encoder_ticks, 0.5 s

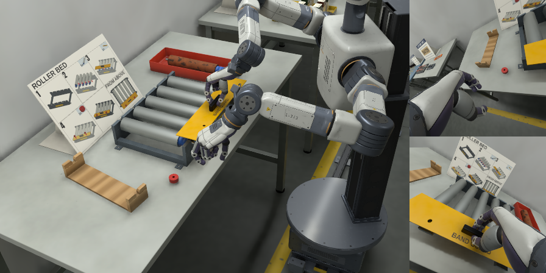R joints 117 -2 -103 89 -102 89 -55, 544 104 137, 14 15 -98, 85 -53 4, 9, tips 15 34 124, 24 58 125, 7 58 125, -10 43 56, -22 41 51. L joints 122 72 -108 93 85 -69 25, 580 445 169, 0 0 -100, -100 -6 0, 42, tips 15 -18 124, 24 -75 126, 6 -75 125, -10 -40 66, -21 -39 60. Torso joints 572. Base. Camera 626 1477 1032, -2 -80 -60, -100 7 -5
3378,2026,871,3062,892,3055,1424,9,15,34,124,24,58,125,7,58,125,-10,43,56,-22,41,51,3437,2871,823,3106,3017,1267,2331,42,15,-18,124,24,-75,126,6,-75,125,-10,-40,66,-21,-39,60,572,0,0,2048

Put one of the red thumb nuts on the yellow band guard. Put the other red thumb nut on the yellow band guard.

3329,2031,904,3072,830,3090,1431,0,16,49,119,23,52,123,6,49,120,-10,43,56,-21,41,51,3438,2871,824,3105,3018,1265,2331,42,15,-18,124,24,-76,126,6,-75,126,-10,-40,65,-21,-39,60,571,0,0,2048
